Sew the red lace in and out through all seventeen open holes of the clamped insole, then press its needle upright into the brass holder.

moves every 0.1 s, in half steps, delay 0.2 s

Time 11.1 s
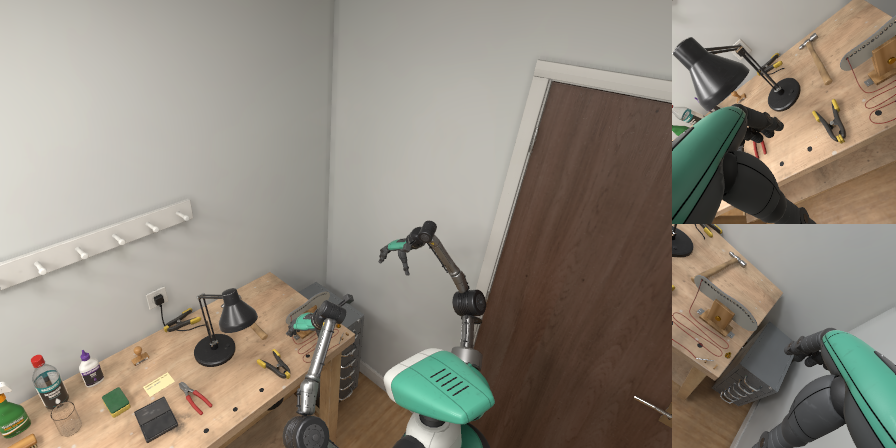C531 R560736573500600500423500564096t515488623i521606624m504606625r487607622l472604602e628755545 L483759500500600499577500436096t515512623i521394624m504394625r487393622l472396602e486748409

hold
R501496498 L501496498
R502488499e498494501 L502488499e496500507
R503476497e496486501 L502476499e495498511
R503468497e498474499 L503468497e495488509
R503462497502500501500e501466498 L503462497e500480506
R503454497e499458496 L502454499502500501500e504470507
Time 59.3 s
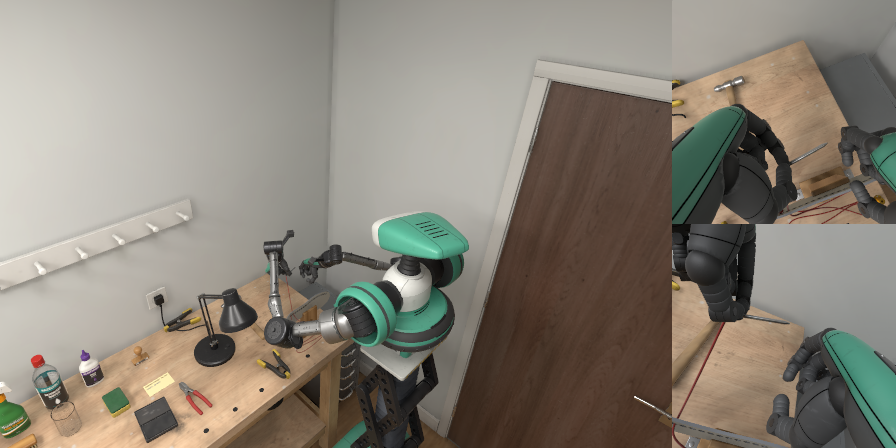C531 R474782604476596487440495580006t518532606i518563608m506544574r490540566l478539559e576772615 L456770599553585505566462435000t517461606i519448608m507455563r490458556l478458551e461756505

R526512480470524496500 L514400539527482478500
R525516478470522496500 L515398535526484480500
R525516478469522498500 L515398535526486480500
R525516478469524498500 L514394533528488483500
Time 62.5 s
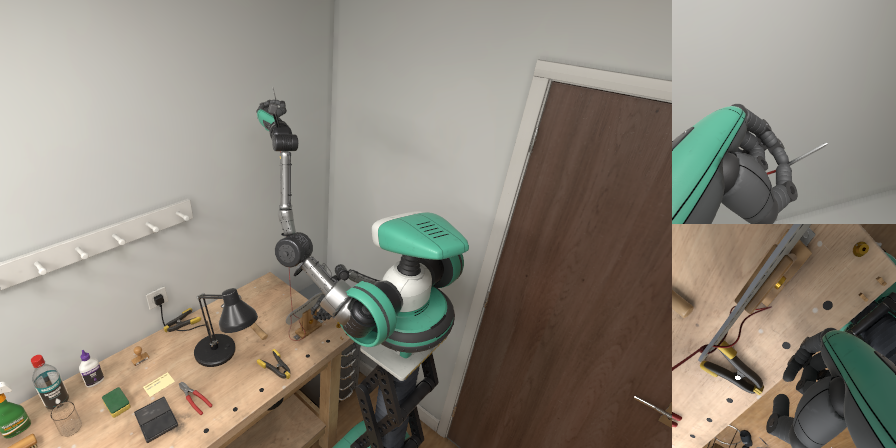C531 R482801570434537434522593531006t518532606i518563608m506544574r490540566l478539559e588789593 L451586600524463589595490470000t517461606i519448608m507455563r490457556l478458551e473681523

L494418461532480503500
L495426465534482505500
L498432470534484505500
L498438470531488506500
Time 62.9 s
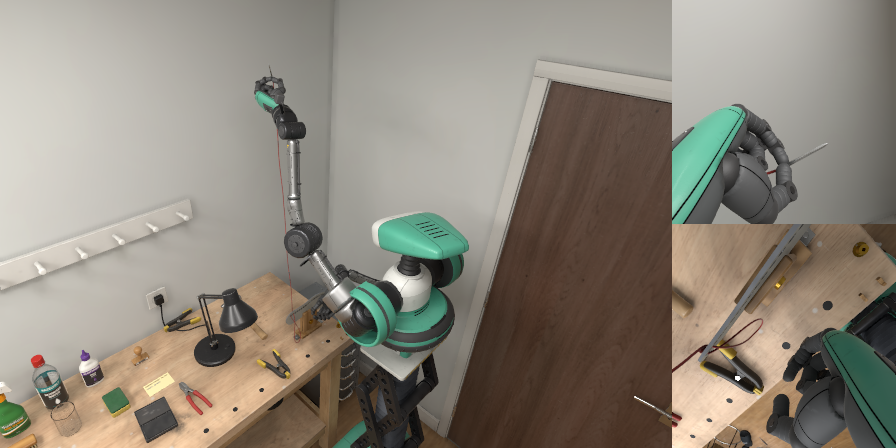C531 R482801570434537434522593531006t518532606i518563608m506544574r490540566l478539559e588789593 L449567591513443581598497482000t517461606i519448608m507455563r490457556l478458551e480673522

L502446469531492508500
L502456469529496508500
L501466473523498506500
L501476482515498504500
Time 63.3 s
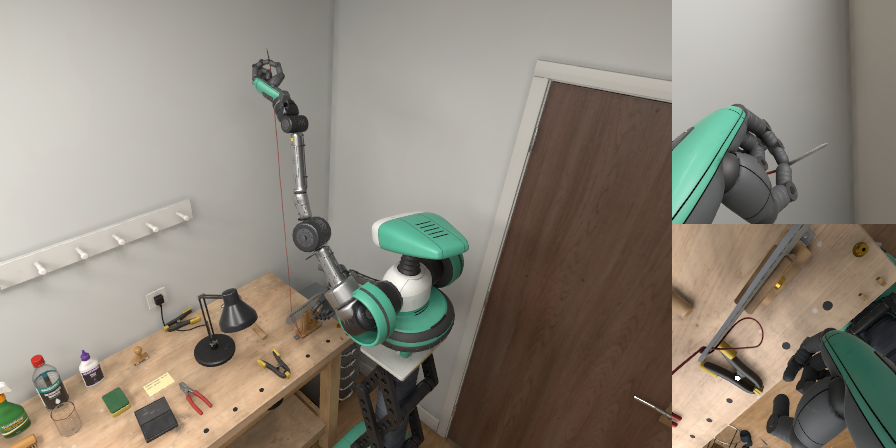C531 R482801570434537434522593531006t518532606i518563608m506544574r490540566l478539559e588789593 L449554584511427568599505489000t517461606i519448608m507455563r490457556l478458551e485668522

L501486490510500503500
L501492496
L501498498502500499500
L500500500
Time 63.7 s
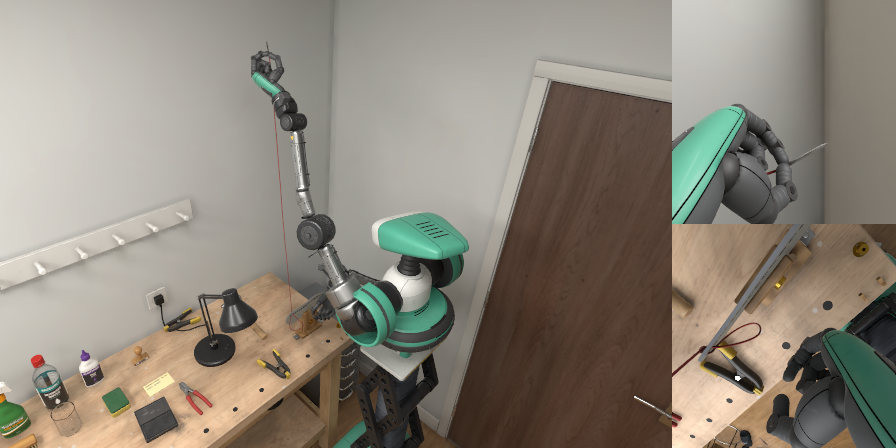C531 R482801570434537434522593531006t518532606i518563608m506544574r490540566l478539559e588789593 L449549580513421560599509490000t517461606i519448608m507455563r490457556l478458551e487666521

hold
hold
hold
hold
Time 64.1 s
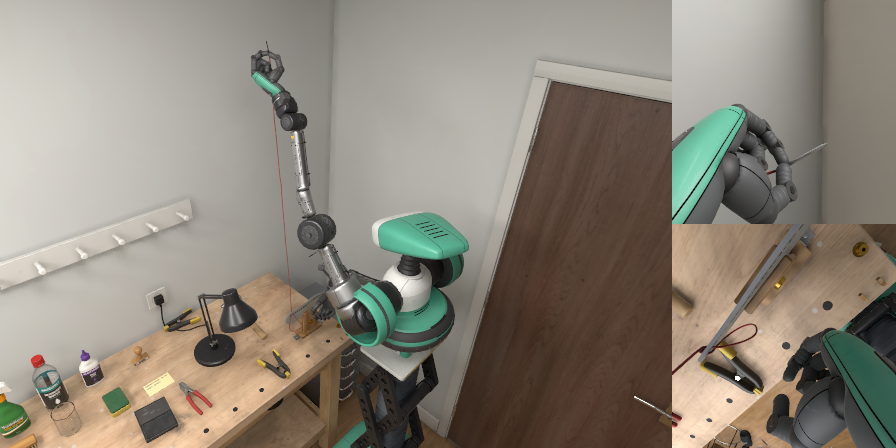C531 R482801570434537434522593531006t518532606i518563608m506544574r490540566l478539559e588789593 L449549580513421560599509491000t517461606i519448608m507455563r490457556l478458551e488666521

hold
L499504504496500499500
L498512508492500498500
L497524518483500495500
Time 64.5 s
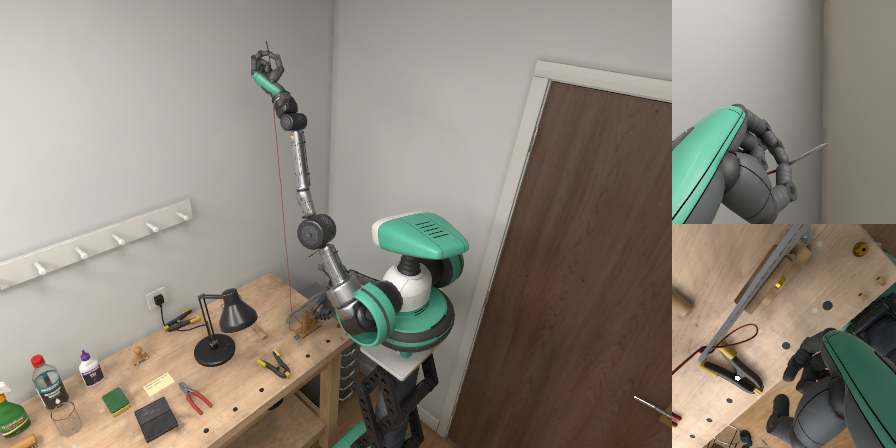C531 R482801570434537434522593531006t518532606i518563608m506544574r490540566l478539559e588789593 L449549580513421560599509491000t517461606i519448608m507455563r490457556l478458551e488666521

L497536526475502493500
L497550532469506492500e469522498
L501560535467510493500e465526499
L503568534465512493500e465528499
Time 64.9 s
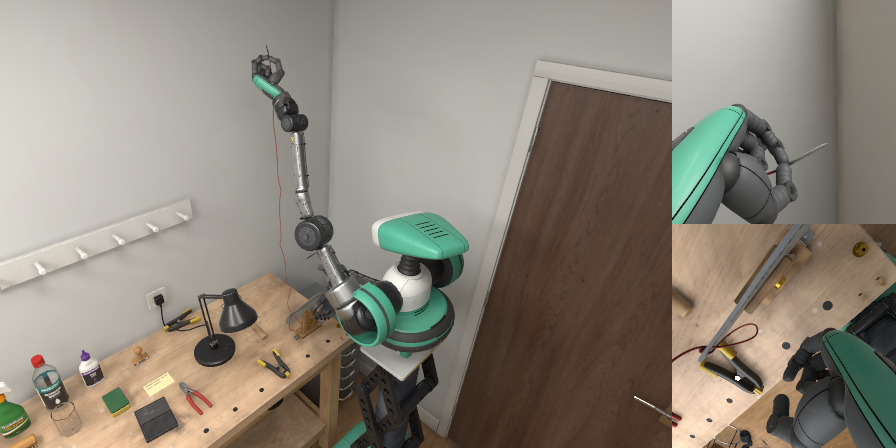C531 R482801570434537434522593531006t518532606i518563608m506544574r490540566l478539559e588789593 L449554584510427568599504489000t517461606i519448608m507455563r490457556l478458551e485668522

L506572533466516495500
L507578535468518497500
L508584539468520497500
L506590541469520500500
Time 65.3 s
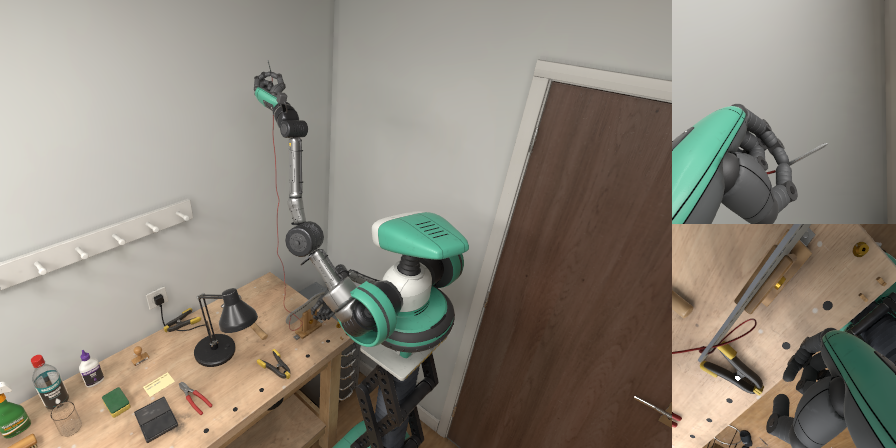C531 R482801570434537434522593531006t518532606i518563608m506544574r490540566l478539559e588789593 L449568592513445582598495481000t517461606i519448608m507455563r490457556l478458551e478675522

L505596543470522502500
L504600540472520503500
L503602536474520505500
L504604532478518511500e465566501
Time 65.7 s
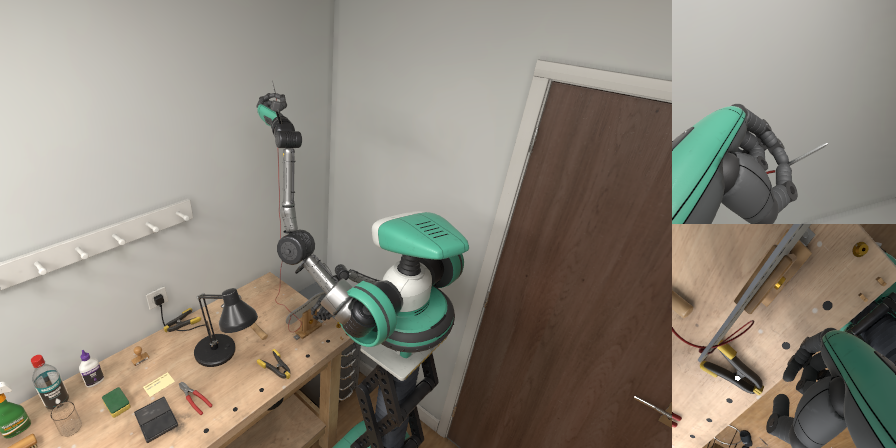C531 R482801570434537434522593531006t518532606i518563608m506544574r490540566l478539559e588789593 L451588600525463590595490469000t517461606i519448608m507455563r490457556l478458551e471684524

L508606531484518514500e464574496
L513606530488520520500
L518604532493520527500
L519604530496520530500
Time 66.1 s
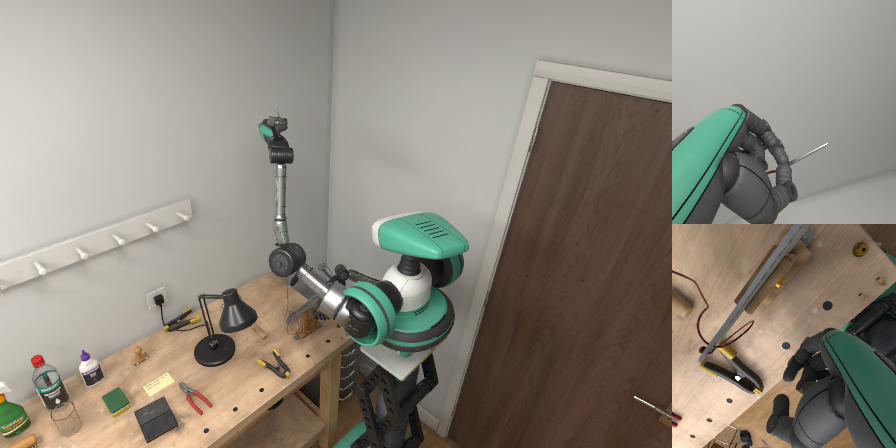C531 R482801570434537434522593531006t518532606i518563608m506544574r490540566l478539559e588789593 L453610608538479590591490459000t517461606i519448608m507455563r490457556l478458551e463698525

L517606529495520532500
L512608524497520532500
L511608522497520532500
L509608521497520532500
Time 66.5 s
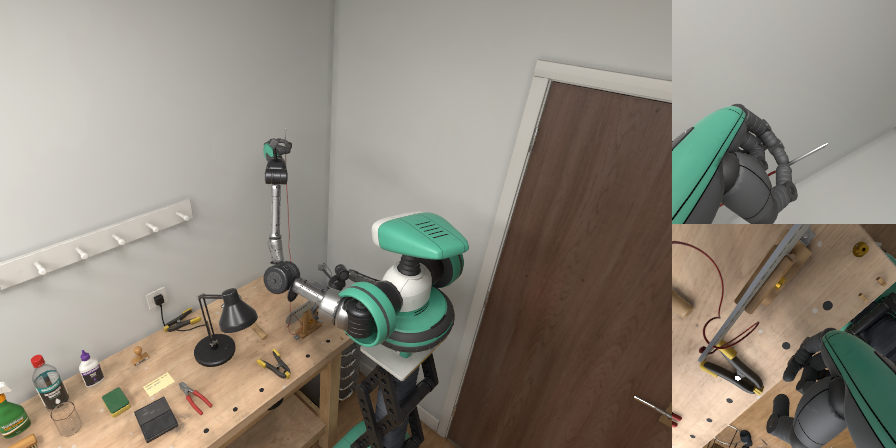C531 R482801570434537434522593531006t518532606i518563608m506544574r490540566l478539559e588789593 L457636614555494583583508445000t517461606i519448608m507455563r490457556l478458551e459720524

L509608521495520532500
L511608520495520532500
L511608520495520532500
L513608520495520532500
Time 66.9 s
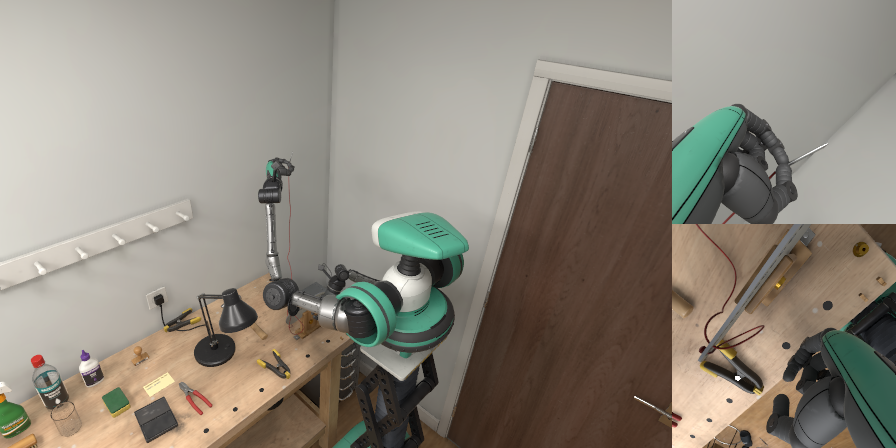C531 R482801570434537434522593531006t518532606i518563608m506544574r490540566l478539559e588789593 L460659618566510575571524434000t517461606i519448608m507455563r490457556l478458551e459735522

L516608519495520532500
L518608517495522532500
L517608513495522532500
L511606505494522531500
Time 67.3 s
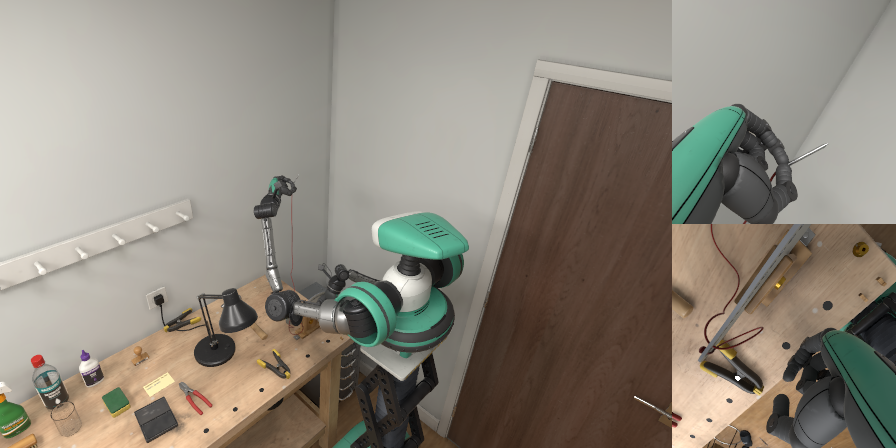C531 R482801570434537434522593531006t518532606i518563608m506544574r490540566l478539559e588789593 L463683622571527564554536424000t517461606i519448608m507455563r490457556l478458551e461745520

L503606495494522531500e502524484
L493604481494524531500
L485604473494524531500
L480602468494526531500
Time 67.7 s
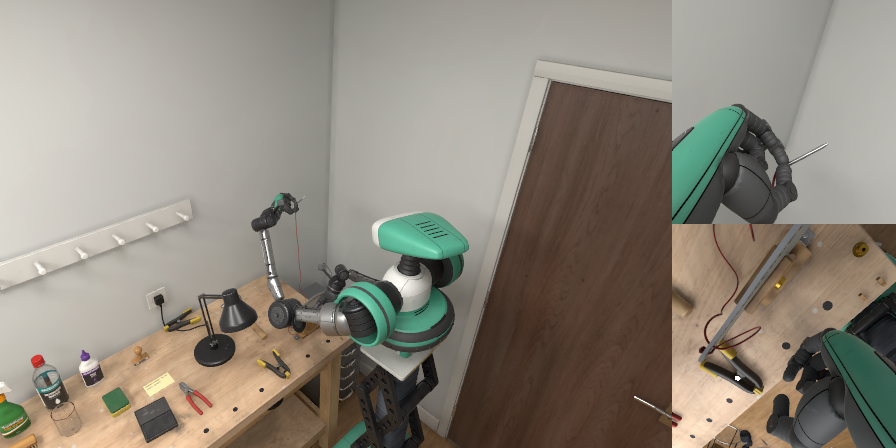C531 R482801570434537434522593531006t518532606i518563608m506544574r490540566l478539559e588789593 L465703622573544553535542417000t517461606i519448608m507455563r490457556l478458551e462750519

L478602465494526529500
L480602466494528529500
L480602466494528529500
L480602468494528529500
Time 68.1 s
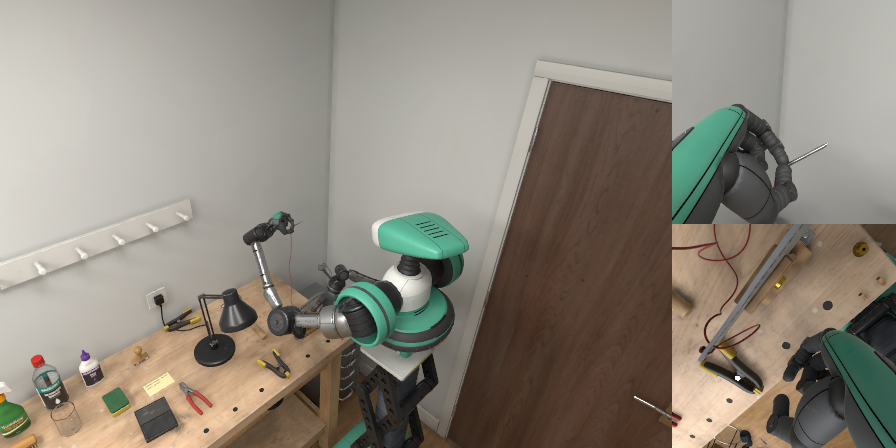C531 R482801570434537434522593531006t518532606i518563608m506544574r490540566l478539559e588789592 L461728614569563536507543410000t517461606i519448608m507455563r490457556l478458551e462754514

L480602468494528529500
R498500499 L483602471494528529500
R496502501500502500500 L484602475494528529500
R486508505500506500500e497496512 L488602482494528529500
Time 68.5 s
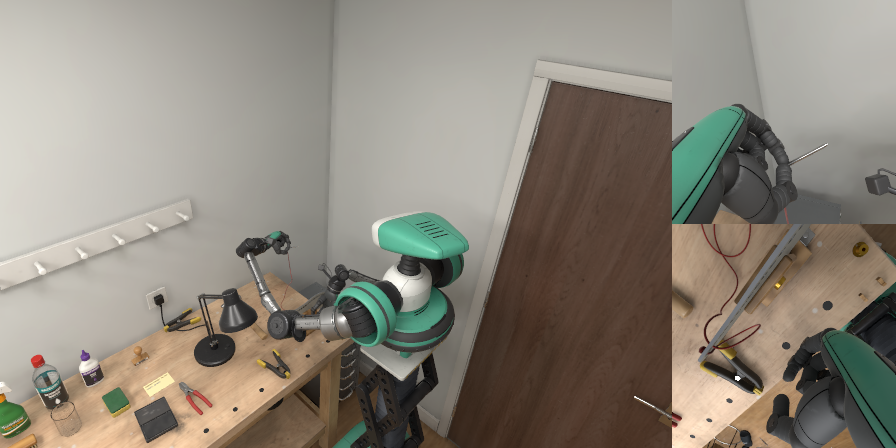C531 R482801570434537434522593531006t518532606i518563608m506544574r490540566l478539559e588789593 L456750607560578520481539410000t517461606i519448608m507455563r490457556l478458551e462755512

R477512508499510502500e492490521 L489602489496528530500
R467518514500514500500e486492513 L490602491496528530500
R461522514500516500500 L491600494496528530500
R458522516500516500500 L491600494496526530500
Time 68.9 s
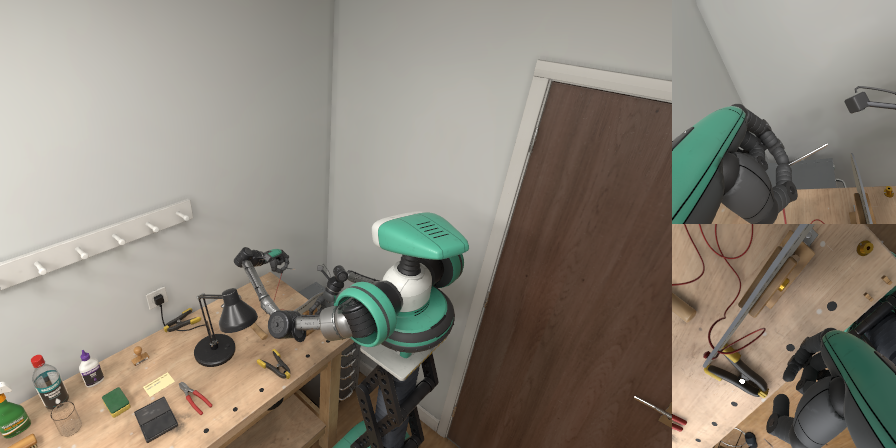C531 R479803571431537438523593530006t518532606i518563608m506544574r490540566l478539559e586788595 L453772603545589507456529415000t517461606i519448608m507455563r490457556l478458551e463755514

R458520516499514502500 L492600492498526531500
R464514517499512502500 L492596490499524527500
R472510517500508500500 L494588490498520522500
R482504514 L496570493500512516500
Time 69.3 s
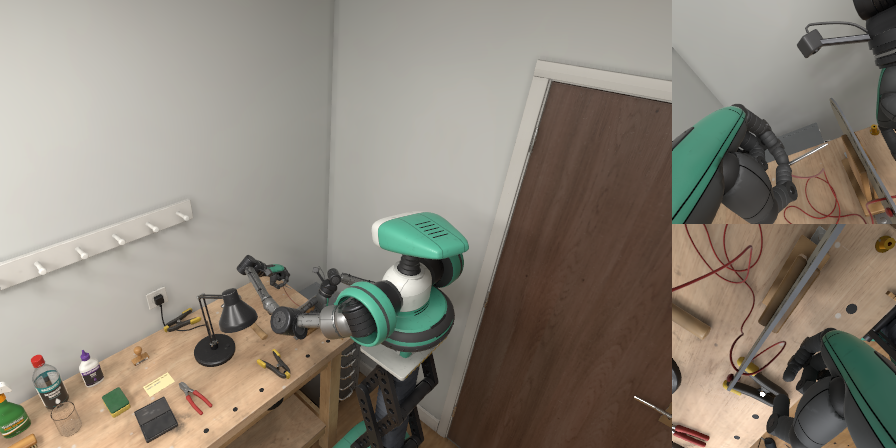C531 R470808574425536445525593527006t518532606i518563608m506544574r490540566l478539559e581788593 L450793601526596498435516425000t517461606i519448608m507455563r490457556l478458551e465756517

R489500509 L498554493499506510500
L498538493500502506500
L500524494
L499510496
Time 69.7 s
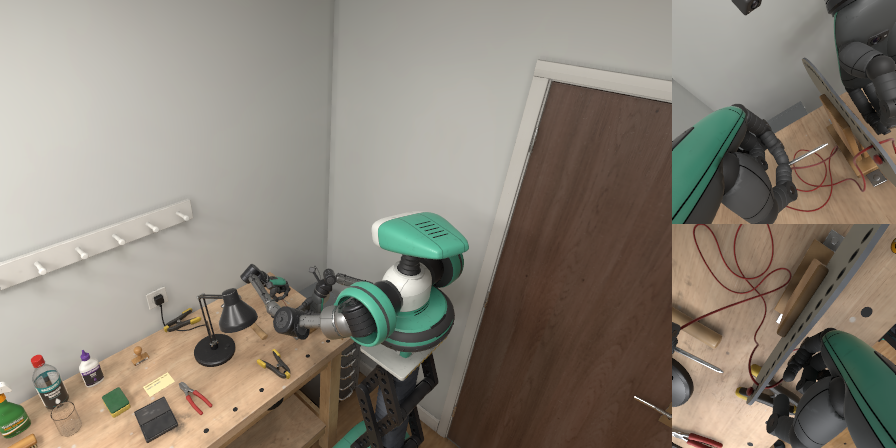C531 R466809577424537447526593526006t518532606i518563608m506544574r490540566l478539559e579787593 L449808599516599495428509431000t517461606i519448608m507455563r490457556l478458551e467758518

L501502498500500500500
hold
hold
hold
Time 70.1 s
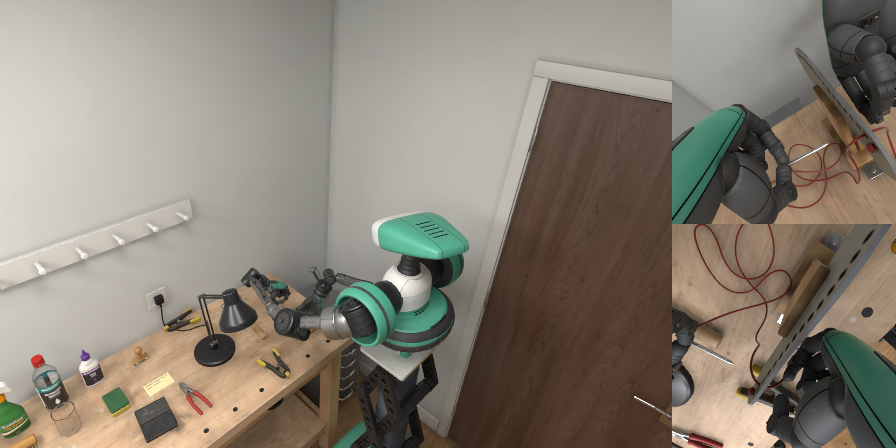C531 R466809577424537447526593526006t518532606i518563608m506544574r490540566l478539559e579787593 L449810598515599496428508431000t517461606i519448608m507455563r490457556l478458551e467759518

R500500500 L503500497
L506500493
R500500500502500501500 L512500487499498498500
L517500484497498497500e495510474
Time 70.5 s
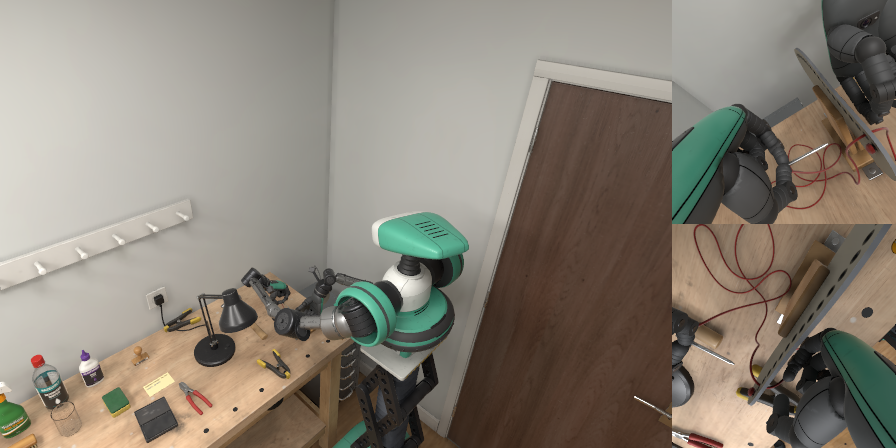C531 R466809577424537447526593526006t518532606i518563608m506544574r490540566l478539559e579787593 L449810598515599496428508431000t517461606i519448608m507455563r490457556l478458551e467760517

L520500480497498497500
L520500480
L517500482499500498500
L514500485
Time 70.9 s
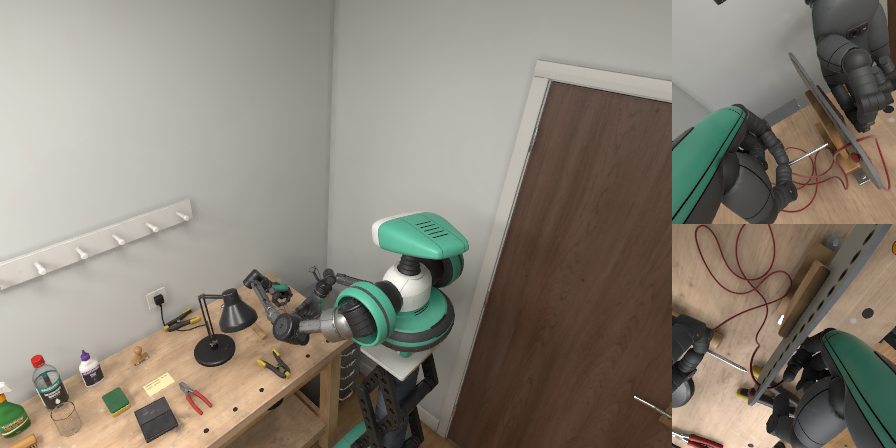C531 R466809577423537447526593527006t518532606i518563608m506544574r490540566l478539559e579787593 L453810594517598494429508430000t517461606i519448608m507455563r490457556l478458551e466763511

L514500485
L517500484
L519498482
L520498479
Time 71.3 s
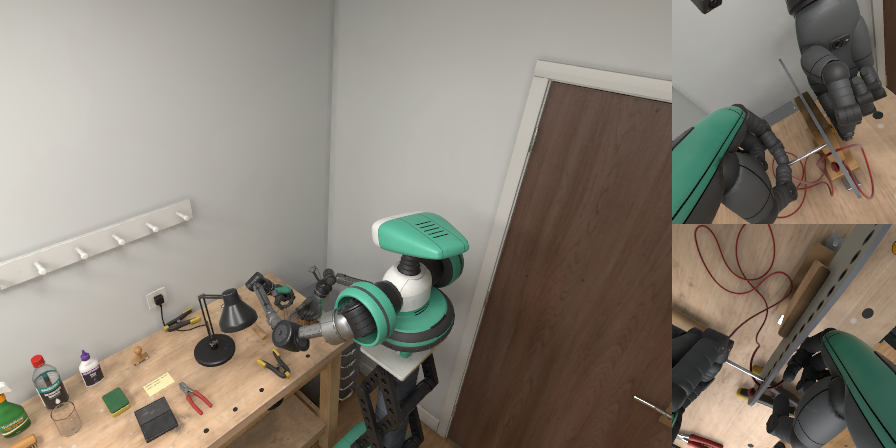C531 R466809577423537447526593527006t518532606i518563608m506544574r490540566l478539559e579787593 L456810591518598494429508430000t517461606i519448608m507455563r490457556l478458551e466765506

L520500480
L517500482
L513498489
L508500492
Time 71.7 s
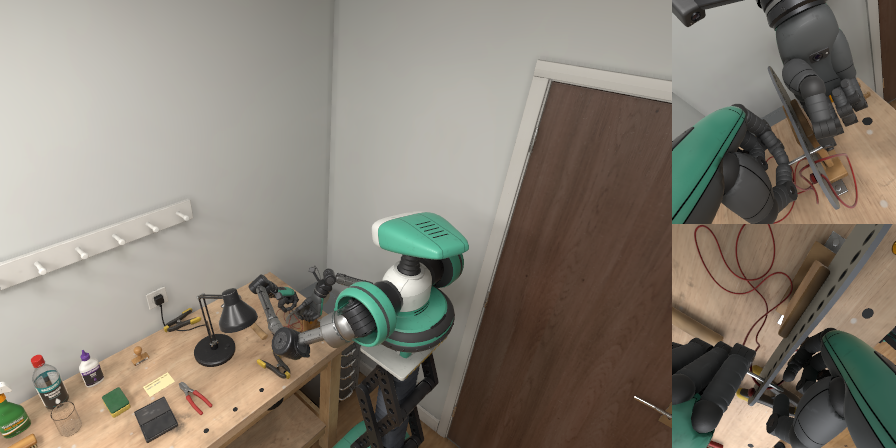C531 R466809577423537447526593527006t518532606i518563608m506544574r490540566l478539559e579787593 L460810587518598494429508430000t517461606i519448608m507455563r490457556l478458551e467768500

hold
hold
hold
Rt500502500i500497500
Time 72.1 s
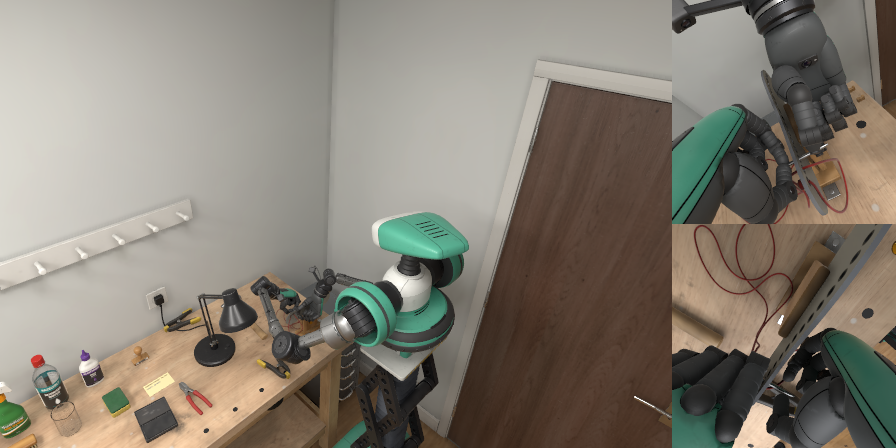C531 R466809577423537447526593527006t518532606i518563608m506544574r490540566l478539559e579787593 L461810586518598494429508430000t517461606i519448608m507455563r490457556l478458551e467768499

Rt500504500i501495500
Rt500504500i501495500
Rt500503500i501495500
Ri500495500
Rt500502500i500495500
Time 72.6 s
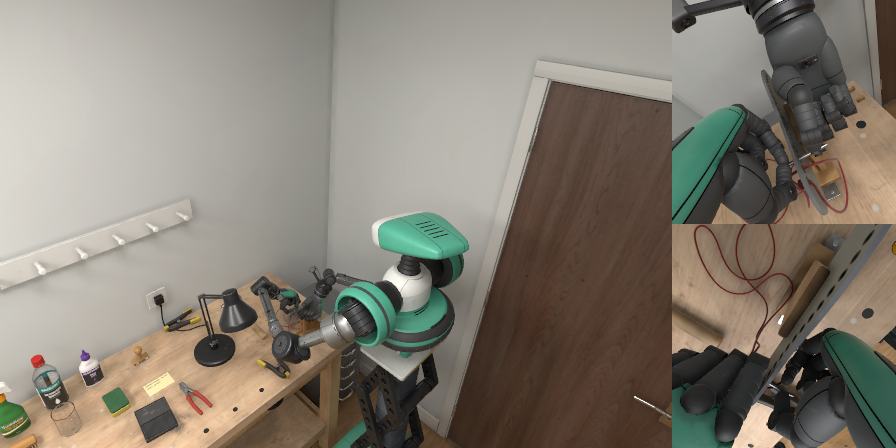C531 R466809577423537447526593527001t518535607i519558608m506544574r490540566l478539559e579787593 L461810586518598494429508430000t517461606i519448608m507455563r490457556l478458551e467768499

Rt500502500i500495500
Rt500503500
Rt500501498i500497498
Rt501507495i502492494m500500498r500500498l501501499
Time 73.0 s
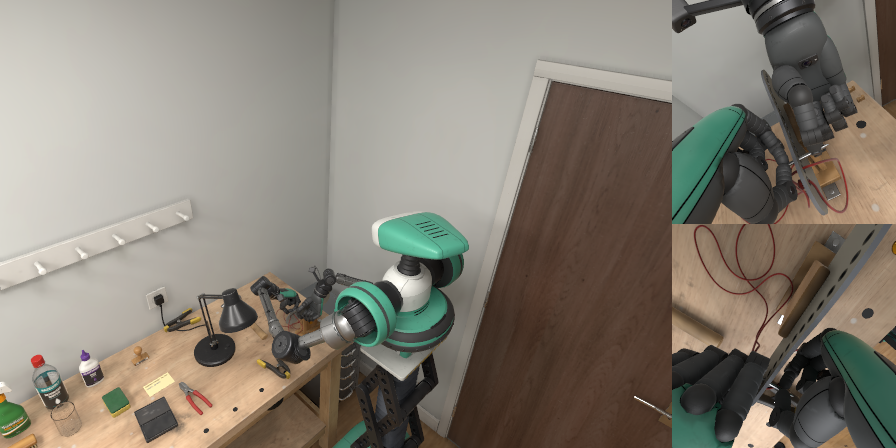C531 R466809577423537447526593527000t518537607i519553609m506544574r490540566l478539559e579787593 L461810586518598494429508430000t517461606i519448608m507455563r490457556l478458551e467768499

Rt502513491i503487490m500500497r500500497l501501497
Rt502514491i503487490m500500497
Rt502515491i503485490m500500497r500500497l500500498
Rm500500497r500500497l500500498
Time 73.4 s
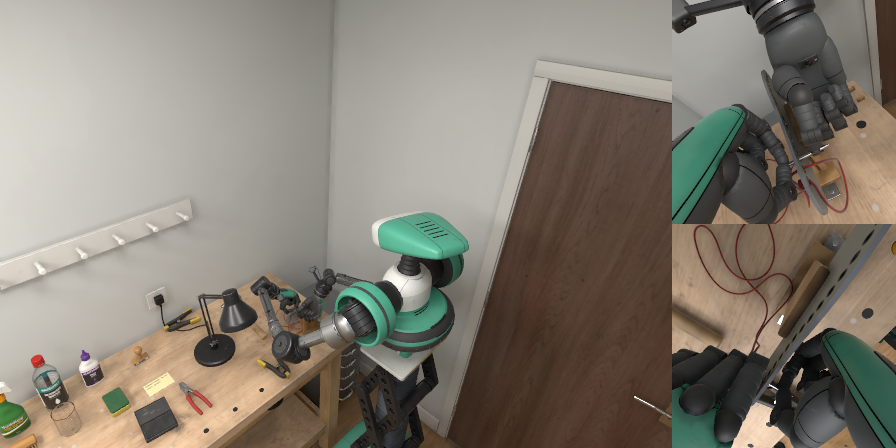C531 R466809577423537447526593527000t518538605i520551607m506544572r490540563l479540557e579787593 L461810586518598494429508430000t517461606i519448608m507455563r490457556l478458551e467768499

Rm500500497l500500498
Rt502516490m500500497r500500497l501501498
hold
Rm500500497r500501497l500501498 Lt502488493i503512492
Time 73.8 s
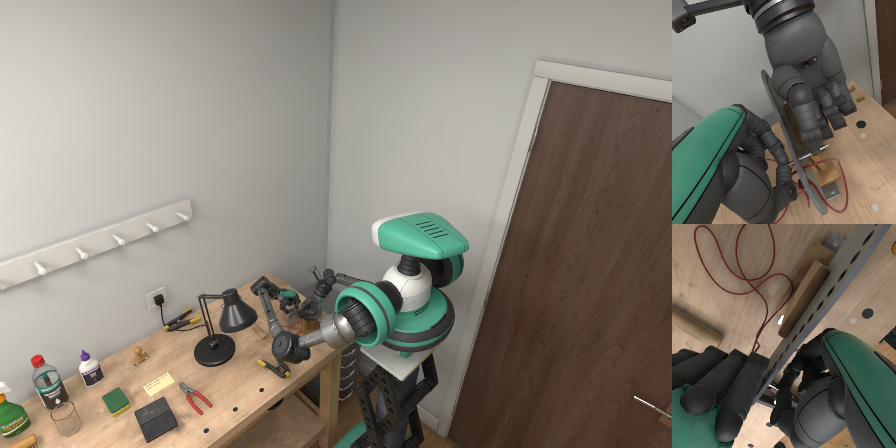C531 R466809577423537447526593527000t518538606i519551608m506544568r490540560l479540554e579787593 L461810586518598494429508430000t517461606i519448608m507455563r490457556l478458551e467768499

Lt501496498i501505498
Lt500501500i500499500
Ri503485489m500501498r499501499l500501499 Lt500501500
Lt500502500i500498500
Lt500503500i500497500
Rr500501499l500500499 Lt500506500i499493500m500500502r500501501l500501501
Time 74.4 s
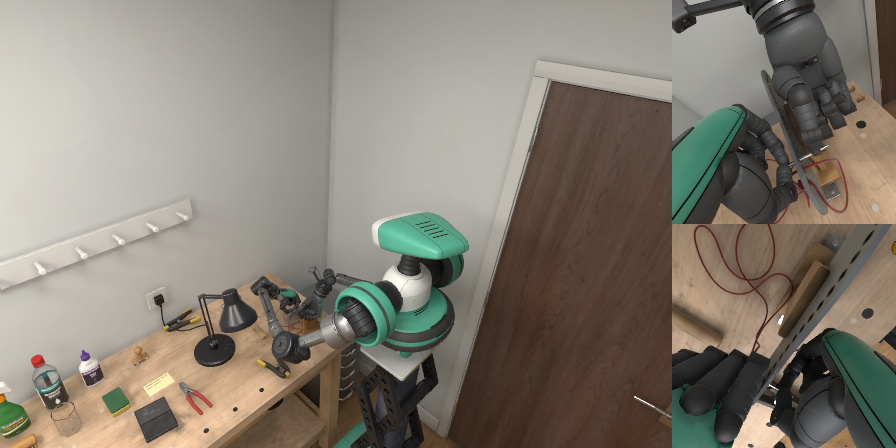C531 R466809577423537447526593527000t518538606i519551608m506544564r490541557l479541552e579787593 L461810586518598494429508430000t517462606i519448608m507455563r490457556l478458551e467768499

Lt500507500i499491500m500501506r500500503
Lt500504501r500500504l501502505
Lt500501501m499500506r500501503l501501503
Lm499500506r500503504l501501505
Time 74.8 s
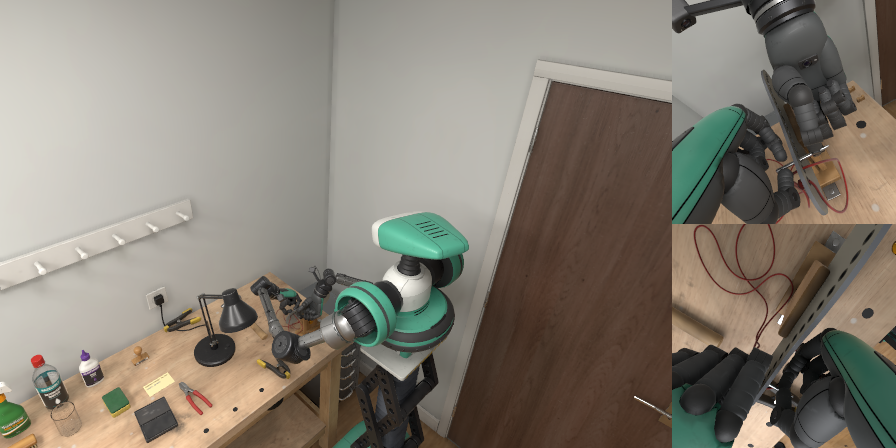C531 R466809577423537447526593527000t518538606i520551608m506545563r490542556l478542551e579787593 L461810586518598494429508430006t517469606i518439608m507456567r490457558l478459552e467768499

Lr500502504l500501504
L500498500r500501505l500501504
L498492501m500500501r500500502
R502500499 L495484505500498500500r500500502
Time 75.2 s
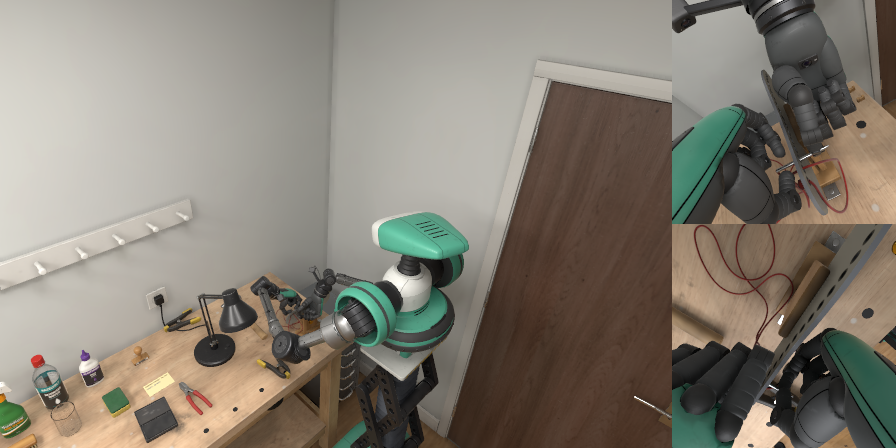C531 R466809577423537447526593527000t518538606i520551608m506545563r490543556l478542551e579787593 L461810586518598494429508430007t517469607i518437608m506456573r490460564l478461558e467768499

R505500495 L492474506498494499500
R511500491 L492468508496490501500
R519498484502498501500 L489460509494482500500
R526496482504496499500 L491456510492476500500
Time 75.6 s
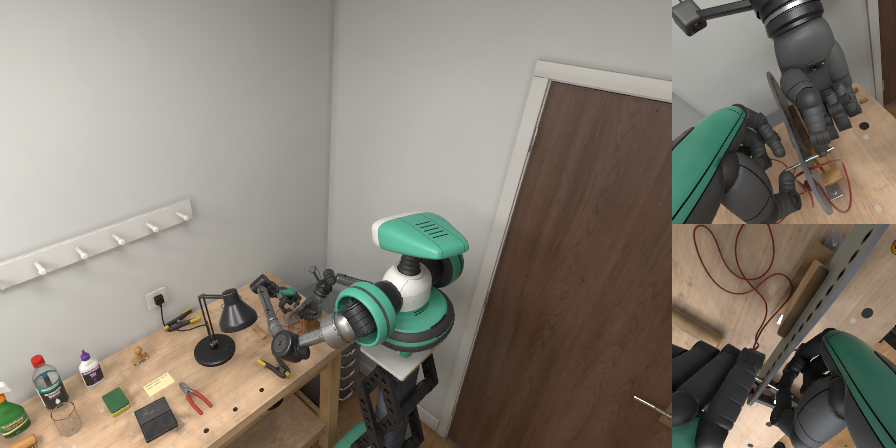C531 R467809577423537447526593527000t518538606i520551608m506545563r490543556l478542551e580787593 L460806587518598493431508428007t517469607i518437608m506457574r490460566l478461559e466767500

R528492489510492501500 L491454512490472499500
R530490498515486500500 L491454510487468501500
R529486508518480501500 L492456506487466503500
R529484516522476502500 L494460500489464503500
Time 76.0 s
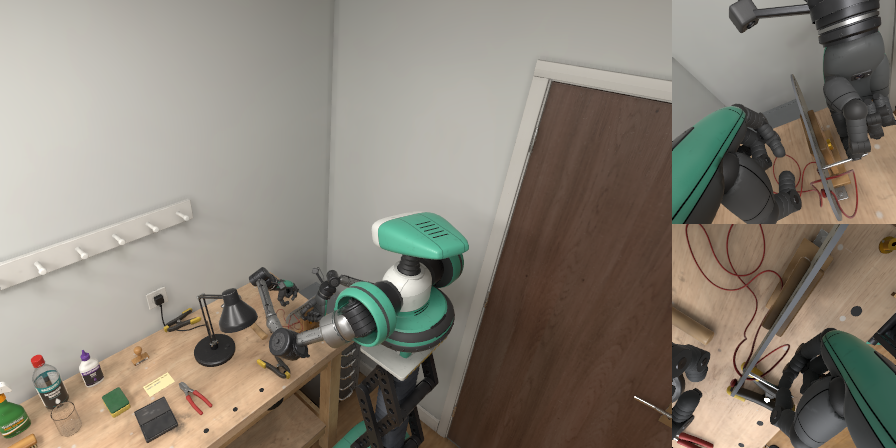C531 R472808574426540446525591533000t518539606i519551608m506545563r490543556l478542551e584788594 L458798589520598490445503417007t517469607i518437608m506457574r490460566l478461559e464764500

R530484520524474504500e518486540 L494466490489464501500
R527482522524472504500 L496470478489464501500
R525482521521472506500 L496476468489466503500
R525482521521470506500 L498478462489466503500
